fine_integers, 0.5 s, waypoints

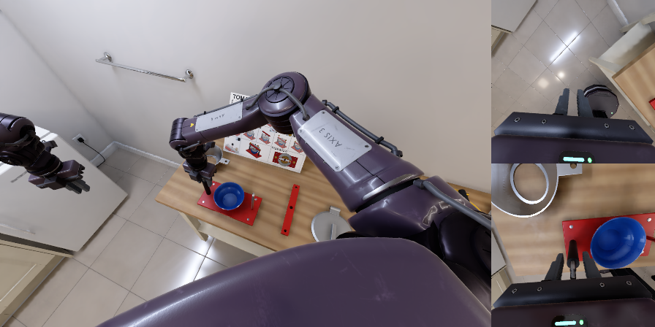R 527 11 110, 0 0 -100, -66 -75 0, 36. L 597 421 180, -1 0 -100, 0 -100 0, 15. Base. Head -20 53. Camera 128 -22 729, 56 -20 -80, -34 -94 0
52664,1109,11005,29372,-11010,-1,3620,59691,42109,18026,31366,76,-104,1497,0,0,0,-3419,9291

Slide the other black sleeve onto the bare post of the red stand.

52583,-759,19123,29370,-11009,-38,3620,59664,42114,18035,31375,77,-112,1497,-16,-6,-4,-3419,9291
